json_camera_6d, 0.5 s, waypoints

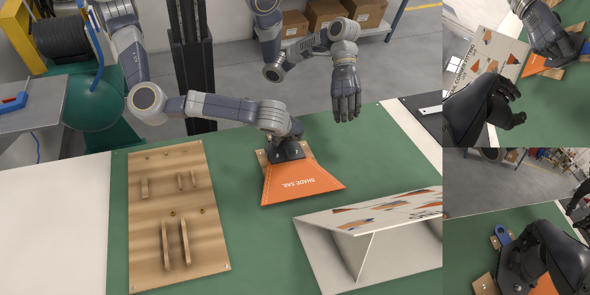R 189 -18 881, 3 62 78, 69 -58 44, 1, tips 18 36 106, 18 60 107, 6 43 70, -10 40 62, -21 39 56. L 355 -99 833, 28 80 54, 34 -61 72, 30, tips 15 -24 125, 21 -69 126, 4 -69 125, -12 -70 122, -27 -72 109. Base. Camera 699, -3 -62 -78
{"right": {"position": [0.189, -0.018, 0.881], "rotation": [-0.727, -0.524, 0.444, 0.686, -0.580, 0.439], "gripper": 0.001, "thumb": [0.018, 0.036, 0.106], "index": [0.018, 0.060, 0.107], "middle": [0.006, 0.043, 0.070], "ring": [-0.010, 0.040, 0.062], "little": [-0.021, 0.039, 0.056]}, "left": {"position": [0.355, -0.099, 0.833], "rotation": [-0.901, 0.018, 0.434, 0.336, -0.605, 0.722], "gripper": 0.030, "thumb": [0.015, -0.024, 0.125], "index": [0.021, -0.069, 0.126], "middle": [0.004, -0.069, 0.125], "ring": [-0.012, -0.070, 0.122], "little": [-0.027, -0.072, 0.109]}, "base": [0.000, 0.000, 0.000]}

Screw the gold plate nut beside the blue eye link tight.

{"right": {"position": [0.186, -0.016, 0.880], "rotation": [0.025, -0.787, 0.617, 0.999, 0.004, -0.036], "gripper": 0.000, "thumb": [0.018, 0.044, 0.102], "index": [0.020, 0.053, 0.103], "middle": [0.006, 0.043, 0.066], "ring": [-0.010, 0.040, 0.059], "little": [-0.020, 0.039, 0.054]}, "left": {"position": [0.355, -0.099, 0.833], "rotation": [-0.900, 0.019, 0.436, 0.336, -0.606, 0.721], "gripper": 0.030, "thumb": [0.015, -0.024, 0.125], "index": [0.021, -0.069, 0.126], "middle": [0.004, -0.069, 0.126], "ring": [-0.012, -0.070, 0.122], "little": [-0.027, -0.072, 0.109]}, "base": [0.000, 0.000, 0.000]}
